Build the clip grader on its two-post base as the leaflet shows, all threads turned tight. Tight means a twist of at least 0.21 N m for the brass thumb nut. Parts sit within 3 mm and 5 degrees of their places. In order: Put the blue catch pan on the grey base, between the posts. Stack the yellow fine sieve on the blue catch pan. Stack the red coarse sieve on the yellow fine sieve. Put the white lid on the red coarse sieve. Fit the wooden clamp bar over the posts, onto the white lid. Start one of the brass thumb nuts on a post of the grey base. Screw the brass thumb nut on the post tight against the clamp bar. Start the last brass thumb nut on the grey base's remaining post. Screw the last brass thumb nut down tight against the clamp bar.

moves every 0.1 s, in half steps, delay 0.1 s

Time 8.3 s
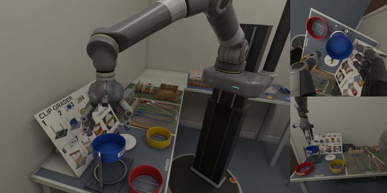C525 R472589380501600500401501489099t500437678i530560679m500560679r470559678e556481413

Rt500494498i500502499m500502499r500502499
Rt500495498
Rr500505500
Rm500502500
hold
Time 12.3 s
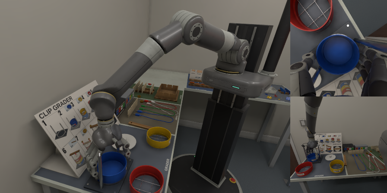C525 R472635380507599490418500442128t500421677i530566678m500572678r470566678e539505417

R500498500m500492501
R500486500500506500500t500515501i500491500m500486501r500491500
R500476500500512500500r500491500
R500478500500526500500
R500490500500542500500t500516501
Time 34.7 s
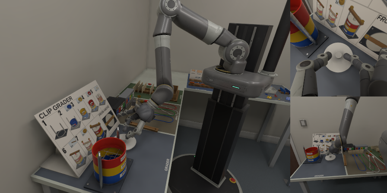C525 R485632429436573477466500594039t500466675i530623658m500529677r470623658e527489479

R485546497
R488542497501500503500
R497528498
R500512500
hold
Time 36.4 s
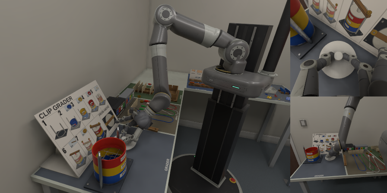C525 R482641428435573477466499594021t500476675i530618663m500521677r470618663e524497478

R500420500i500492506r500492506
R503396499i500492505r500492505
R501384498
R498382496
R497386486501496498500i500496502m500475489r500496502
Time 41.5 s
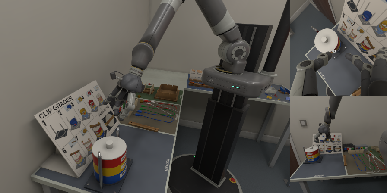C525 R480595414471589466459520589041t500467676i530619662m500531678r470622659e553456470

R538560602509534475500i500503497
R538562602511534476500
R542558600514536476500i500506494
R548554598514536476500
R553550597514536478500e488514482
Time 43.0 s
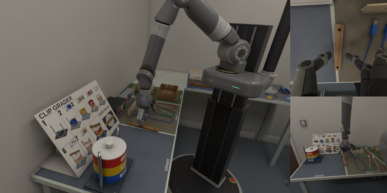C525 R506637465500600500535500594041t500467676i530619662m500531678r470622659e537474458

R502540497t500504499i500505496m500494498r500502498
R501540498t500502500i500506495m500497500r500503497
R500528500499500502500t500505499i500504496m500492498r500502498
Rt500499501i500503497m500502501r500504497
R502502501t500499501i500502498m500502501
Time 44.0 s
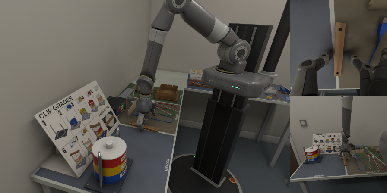C525 R506644465499600500535501594029t500472676i530625657m500525678r470625657e533480460

Rt500507498i500494505m500489497r500493506
R500500500t500511496i500493506m500485494
R498470496501496498500i500493506m500486496r500492506
R494436487500492500500i500492506r500492506
R486416462502480501500i500492506r500492506
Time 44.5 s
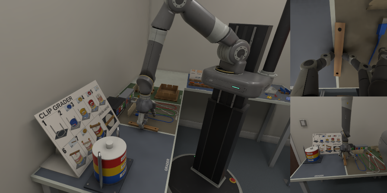C525 R505640464500600499533501594020t500476675i530618663m500520677r470617663e537475458

R477414440503466499500t500509498i500492506r500492505
R469420420501458498500i500492505r500492505
R467426416500456500500i500492505r500492505
R465428415500454500500i500493504r500492505e535472475
R467430411499452497500i500493504r500492505
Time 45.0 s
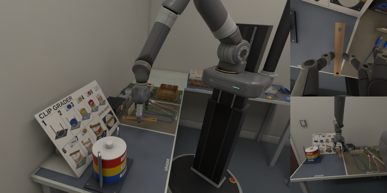C525 R498617445499600500499500600020t500477676i530606671m500520677r470605671e551463447

R464434409500450500500
R463438407500450500500
R463438407500450500500i500497501r500498501
R463440407498450499500
R463448404498448499500i500497501
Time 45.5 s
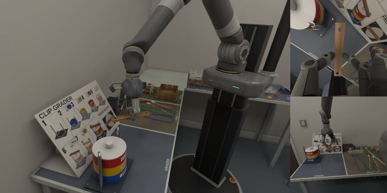C525 R488599419500600500452500588020t500477676i530599675m500520678r470598675e555461441

R460458400500446500500i500496501
R459474394500444500500
R458488393500444500500
R461500403498446499500
R467506416497452501500
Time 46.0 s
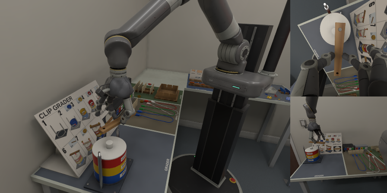C525 R477591391500600501414500551020t500477676i530594676m500520678r470598676e549472432

R476518441499464502500
R488526468499474502500
R496520488499486502500
hold
hold
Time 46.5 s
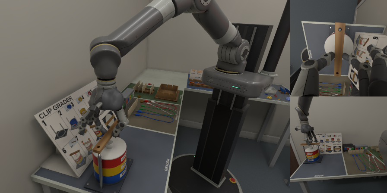C525 R472596379500600500403500526020t500477676i530594676m500520678r470598676e545480428

hold
hold
R499512502
R499522504
R499526502
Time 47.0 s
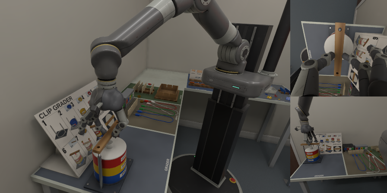C525 R473597380500600500403500526020t500477676i530594676m500520678r470598676e544481428

R500524500
R502524501
R500522500
R500512500
hold
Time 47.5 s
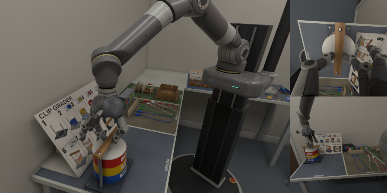C525 R472603380500600500404500526020t500477676i530594676m500520677r470598676e543483427

R500506500
hold
Rt500507498m500490497
Rt500502499m500497499
R500504500t500499500m500501500
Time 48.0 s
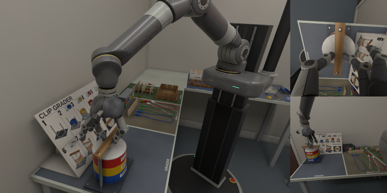C525 R472603380500600500404500526021t500477676i530594676m500521678r470598676e543483427

Rt500498500m500502500
Rt500497500m500503500
Rt500496500m500504500
Rt500491500i500514493m500508500r500513492
Ri500517491r500516490
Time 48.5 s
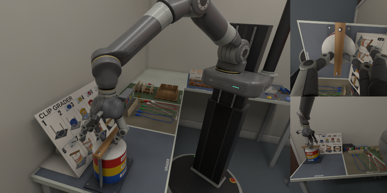C525 R472603380500600500404500526031t500471676i530597675m500526678r470600674e543483427

Rt500495500i500521488r500516490
Rt500502500i500520486m500499500r500518487
Rt500512500m500489500
Rt500512500
Rt500511500m500489500
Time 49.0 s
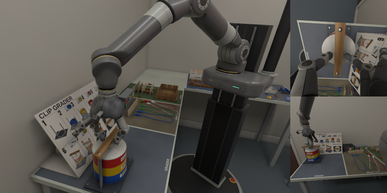C525 R472603380500600500404500526025t500475676i530623658m500523678r470624658e543483427

Rt500503499i500501500m500496499
Rt500505497i500494505m500491496r500497502
Rt500509496i500493506m500486494r500493506
R500498500i500490508r500490508
R502498501t500510497i500493505m500486495r500492506
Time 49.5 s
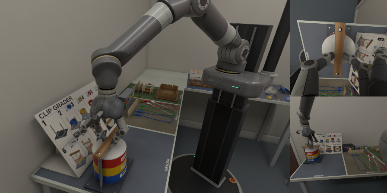C525 R472603380500600500404500526021t500477675i530614666m500521677r470616665e543483427

Ri500495503r500494504
R502502501i500498501r500497502
R500504500i500501499
R500504500
hold
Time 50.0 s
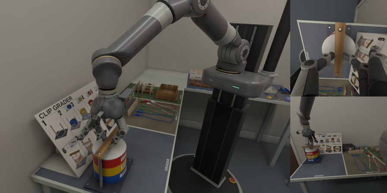C525 R473604380500600500404500526021t500477675i530603673m500521677r470606672e543483427

hold
Rt500508498m500487496
R500498500t500504499i500502499m500494498r500501499
Rt500499500i500501500m500501500r500501500
R500498500t500498500m500502500
Rt500497500m500503500r500502499
Rt500496500i500499500m500503500
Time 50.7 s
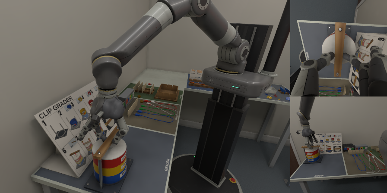C525 R473604380500600500404500526025t500475676i530603673m500523678r470605672e543483427

Rt500492500i500508495m500507500r500507495
Ri500514490m500507500r500511492
Ri500517488
Rr500511491
Ri500509493r500509492
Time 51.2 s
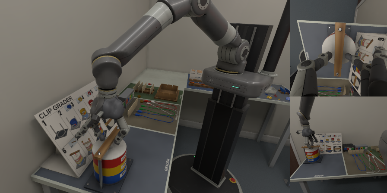C525 R473604380500600500404500526040t500467676i530617663m500531678r470617664e543483427

Rt500499500r500507494
R502494501i500505496
R502468508499496502500r500502498
R503442521499492504500
R505442551499484509500i500502498e524436544
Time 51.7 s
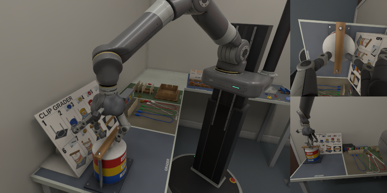C525 R473597382498600500403498523041t500466676i530623659m500531678r470624657e545478430

R511462581500472514500e529426562
R513478607501464520500
R516488621503458524500i500503497
R518492626506456523500
R518496626507458522500
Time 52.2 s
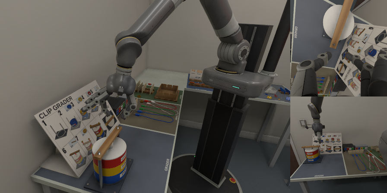C525 R476591411479598497403479488041t500466676i530623659m500531678r470624657e556458448

R518500626512458518500
R519504625516458515500
R519508625518458512500
R520512626520460506500
R520516626523462501500
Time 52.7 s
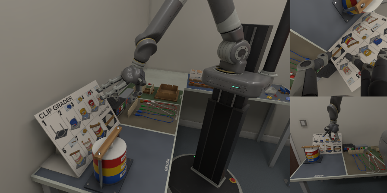C525 R481592447466594499420471447041t500466676i530622659m500531678r470624657e563449464

R520518623524462499500
R521518621524460497500
R521518621524460497500
R521520624523462494500
R522522620521462490500
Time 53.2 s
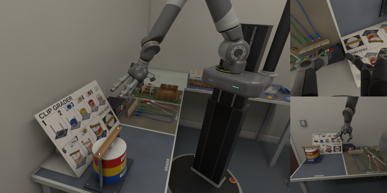C525 R487597481468594508447489416041t500466676i530622659m500531678r470624657e563449478

R520520611517464489500
R519518606512466489500e499514567
R521520600510468488500e501516568
R519520594507468486500e502520573
R519520591505468484500e504522574
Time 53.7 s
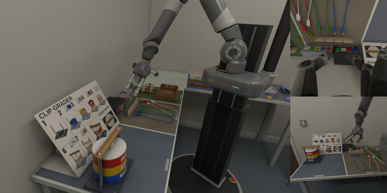C525 R493603510476597509478503403041t500466676i530622659m500531678r470624657e563453499

R518520589504468483500e508528582
R518520589500468481500e512536587
R519528591499468480500e509544588
R522544598497464479500e502560592
R520566597496462481500
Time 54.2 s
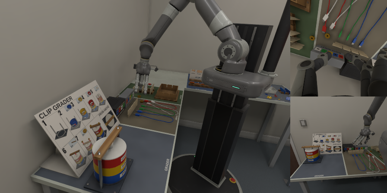C525 R499611536492600503512504401041t500466676i530622659m500531678r470624657e565465523

R516590578497466486500
R513602554499474490500
R507592526499482494500
R502570508500490500500
R501536503
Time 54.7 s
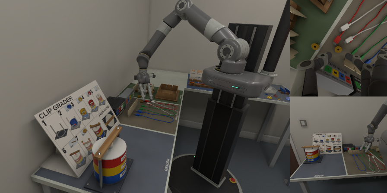C525 R502635549501600499533499406041t500466676i530622659m500531678r470624657e559486538

hold
hold
hold
hold
R499520497t500501500i500502498m500499500
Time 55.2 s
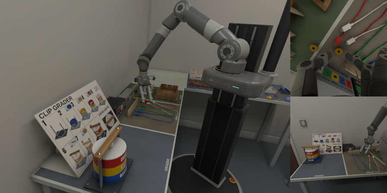C525 R502636549500600500533500406041t500466676i530622659m500531678r470624657e558487538

R501538496i500503497
R501538498
R502526501i500504496
R500512500
R498504499500498500500
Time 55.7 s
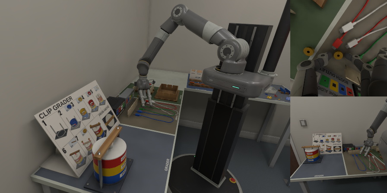C525 R502644549500600500533500406040t500467676i530622660m500530678r470624657e555492538

Ri500503497
hold
Rt500504500m500496500
Rt500512500m500488500
Rt500505500m500496500
Rt500506499i500502498m500493498r500498502
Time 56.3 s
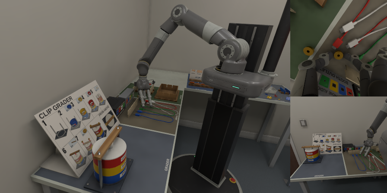C525 R502644549500600500534500406027t500473676i530621660m500524678r470624657e555492538

Rt500508497i500498501m500488495r500495504
Rt500511496i500494504m500483494r500493506
R501494498i500493505r500492506
R501462498t500511496i500495503r500492506
R500424500i500498501r500492506
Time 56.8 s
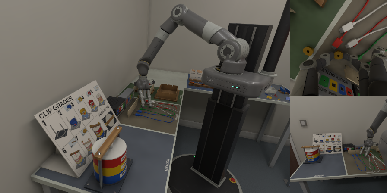C525 R502641549500600500534500406024t500475675i530608670m500522677r470615664e556490538

R500394493t500511497i500501499r500492505
R497384479500496500500i500503498r500492505
R491398448498492499500r500492505
R485422421499488497500r500492505
R480450396499482497500r500492504
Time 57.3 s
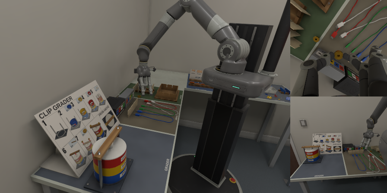C525 R500612535500600501541501409024t500475675i530605672m500522677r470602672e564470528

R476470379500480500500m500484495r500491504
R477480375500478500500
R477484375498478499500e475488455
R477486375498480499500e474494456
R478484378500480500500e474494452
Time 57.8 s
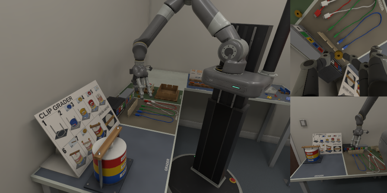C525 R493607501500600501559500419024t500475675i530605672m500522677r470595676e558464514

R477482375500478500500
R477482375498478499500
R477482375498480499500
R478484378500480500500
R479482376499478502500
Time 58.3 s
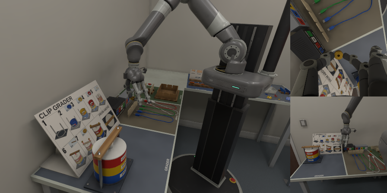C525 R487603469500600501573500431024t500475675i530605672m500522677r470595676e550464499

R479480376497478501500
R478480378498478499500
R476482376500478500500
R476484376499476502500
R477484375499474502500
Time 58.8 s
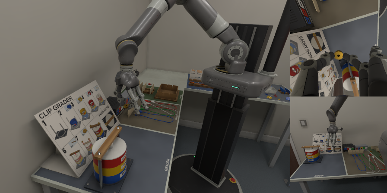C525 R480597431500600500587500451024t500475675i530605672m500522677r470595676e542468483

R479484376500474500500e466532439
R479486376500472500500e468536436
R476488376499470502500e471540431
R477486375499470502500e475544426
R477486375499468502500
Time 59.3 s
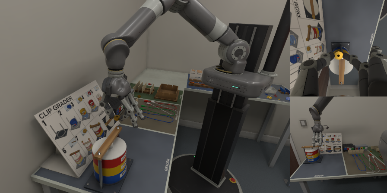C525 R475594399501600501597500475024t500475675i530605672m500522677r470595676e533479463

R477490375499466502500
R478492378499466502500
R478490380499466502500
R482492397499472502500
R485494421499478502500
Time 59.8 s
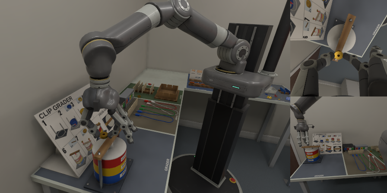C525 R469591366501600501600499506024t500475675i530605672m500522677r470595676e531496437

R491496458498488503500
hold
R498496503499500502500
R499498502
hold
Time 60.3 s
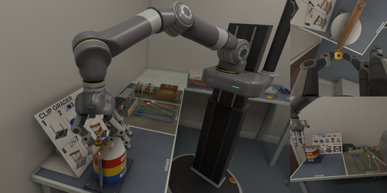C525 R468591361500600500599500512024t500475675i530605672m500522677r470595676e532499433

hold
hold
R499498502
R497498501
hold
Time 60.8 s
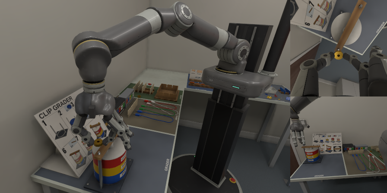C525 R467591361500600500599500512024t500475675i530605672m500522677r470595676e532499433

hold
hold
R502518501
R502536501
R500536500
R500522500
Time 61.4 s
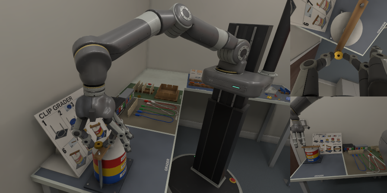C525 R467596361500600500599500512024t500475675i530605672m500522677r470595676e531502432

R502514501
R500512500
R500508500
hold
hold
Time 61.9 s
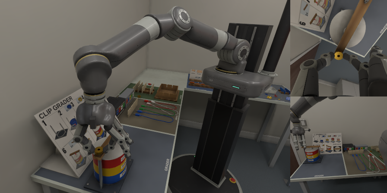C525 R468599361500600500599500512023t500476675i530605672m500522677r470595676e530503432

R500502500500526500500
R500502500500556500500
R500502500500582500500e512490479
R500502500501598498500e530480462
R500502500502604501500e535478451
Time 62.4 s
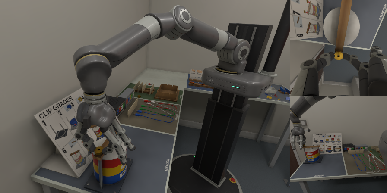C525 R468599361500600500593500464023t500476675i530605672m500522677r470595676e534501428

R500502500502604501500e531484460
R500500500500602500500
R500500500500600500500
R500502500500600500500
R500502500500602500500
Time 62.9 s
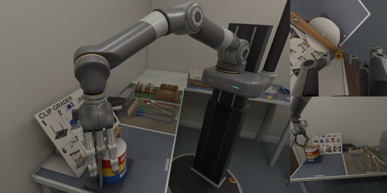C525 R468599361500600500520500402023t500476675i530605672m500522677r470595676e539498421

R500502500500602500500
R500502500500602500500
R500502500500602500500
R500502500500602500500
R500502500500600500500
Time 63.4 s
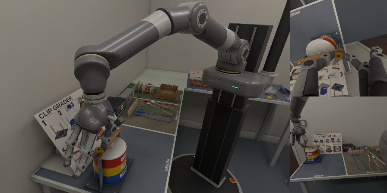C525 R467599361500600500429500430023t500475675i530605672m500522677r470595676e542498417

R500502500500600500500
R500502500500602500500
R500502500500602500500
R500502500500602500500
R500502500500602500500
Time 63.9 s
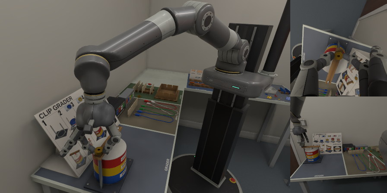C525 R468599361500600499402500521023t500475675i530605672m500522677r470595676e546498412

R500502500500602500500
R500502500500602500500
R500502500500600500500
R500502500500600500500
R500502500500602500500
